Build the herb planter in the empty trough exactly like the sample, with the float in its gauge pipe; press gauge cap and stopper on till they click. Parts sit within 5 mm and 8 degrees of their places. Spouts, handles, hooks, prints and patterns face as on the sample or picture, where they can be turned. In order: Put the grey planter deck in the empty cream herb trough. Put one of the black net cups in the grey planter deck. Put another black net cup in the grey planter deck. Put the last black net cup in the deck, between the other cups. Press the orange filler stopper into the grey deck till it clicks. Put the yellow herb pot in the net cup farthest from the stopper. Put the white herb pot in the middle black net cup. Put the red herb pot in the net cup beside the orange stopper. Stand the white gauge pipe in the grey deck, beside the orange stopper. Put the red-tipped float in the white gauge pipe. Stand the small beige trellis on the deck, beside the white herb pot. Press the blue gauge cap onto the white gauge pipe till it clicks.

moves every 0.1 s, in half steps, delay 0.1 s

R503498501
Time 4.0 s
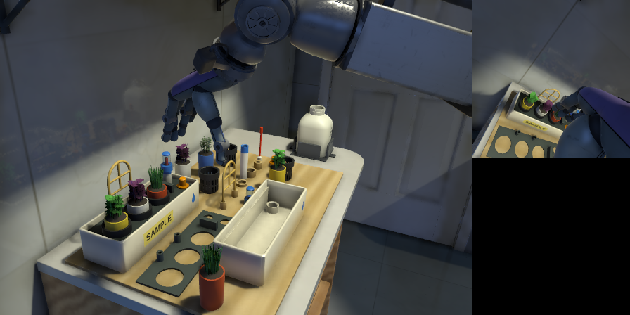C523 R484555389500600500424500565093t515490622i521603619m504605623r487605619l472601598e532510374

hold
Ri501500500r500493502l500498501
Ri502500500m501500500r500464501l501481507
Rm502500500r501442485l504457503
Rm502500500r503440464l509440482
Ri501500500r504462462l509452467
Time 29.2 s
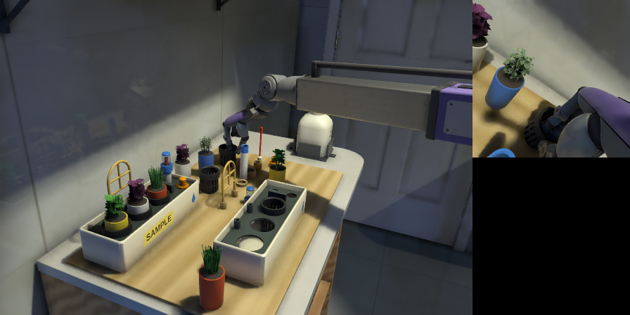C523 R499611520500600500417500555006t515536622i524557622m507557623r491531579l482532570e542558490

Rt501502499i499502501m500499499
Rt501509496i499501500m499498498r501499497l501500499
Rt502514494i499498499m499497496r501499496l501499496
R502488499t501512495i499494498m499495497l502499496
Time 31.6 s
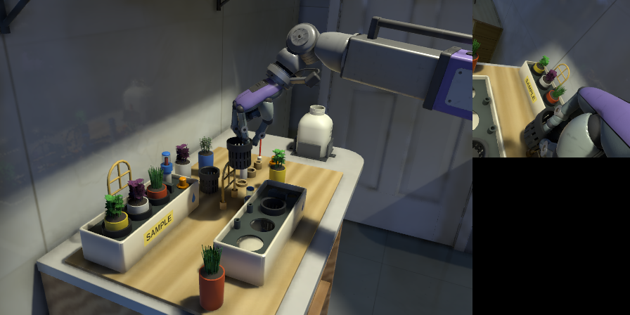C523 R508576447499600501404500473003t515538621i523557621m507556623r492529564l483531556e555528445

R517502385497466499500
R516508387498468501500
R516518387500468500500
R515536400499472498500
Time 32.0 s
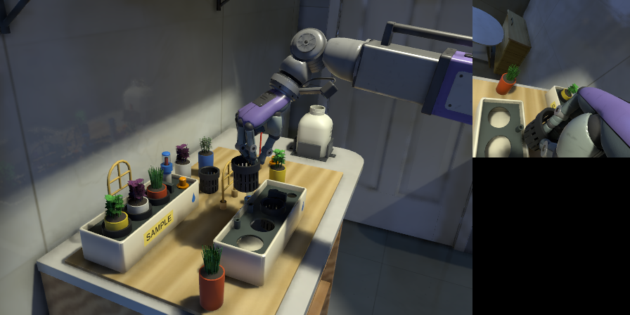C523 R511577425499600501412500452003t515538621i523557621m507556623r492529564l483531556e556529430

R513558417497478499500
R510566443497488499500
R506560471498494501500
R504540491m499493497
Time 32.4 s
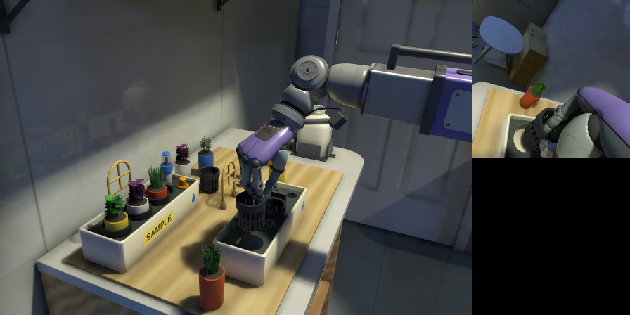C523 R513590409500600500419500441003t515538621i523557621m507556623r492529564l483531556e556540418

hold
R503504501
hold
hold
hold
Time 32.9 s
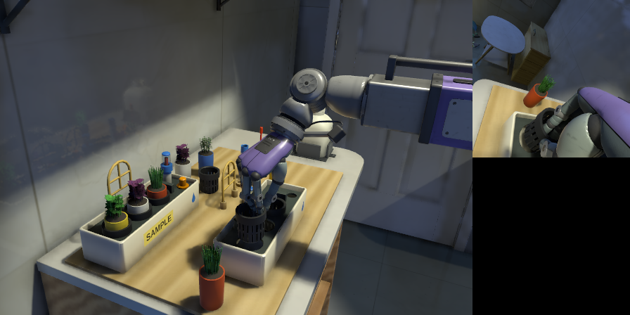C523 R513593409500600500419500441003t515538621i523557622m507555623r492529564l483531556e556542418

hold
hold
R504496502
hold
R503498501
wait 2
R504510500499500505500
R507524500496500509500
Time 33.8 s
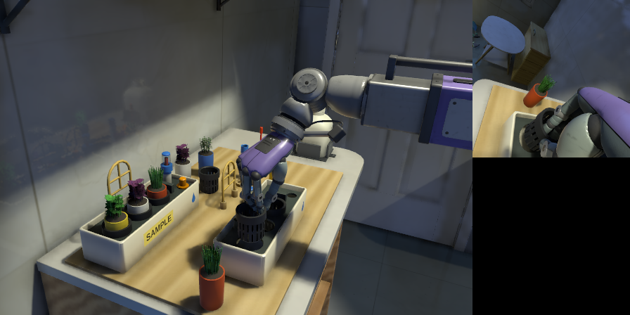C523 R513593409499600500419499441003t515538621i523557622m507555623r492529564l483531556e557543418

R507538500496500509500
R504546500
R501546502
R501542502
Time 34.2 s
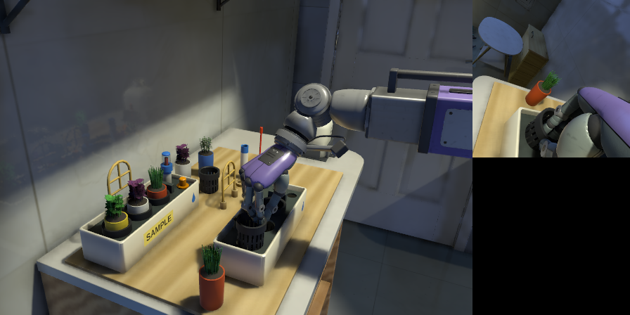C523 R514601409495600498419495441003t515538621i523557622m507555623r492529564l483531556e559551418

R503530501
R503520501
R503508501
hold
